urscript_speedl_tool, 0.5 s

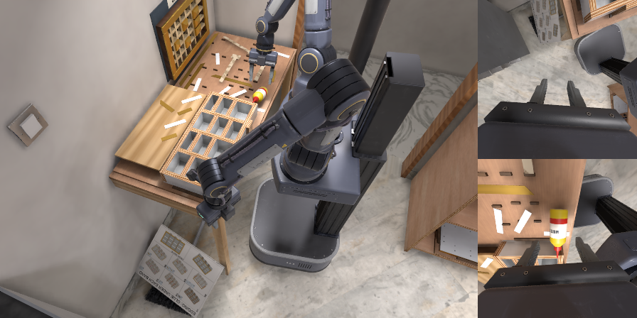R 79 933 1048, -9 95 -31, 96 0 -27, 72. L -61 827 363, 0 100 1, 72 -1 69, 40. Base. Camera 1879, -1 83 56, 100 2 0

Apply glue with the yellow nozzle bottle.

speedl(in_tool([-0.002, 0.010, 0.014, 0.05, -0.02, 0.16]), a=5) # right
rq_move(87) # right
speedl(in_tool([0.000, 0.000, 0.000, 0.00, 0.00, 0.00]), a=5) # left
rq_move(163) # left
set_base([0.000, 0.000, 0.000])
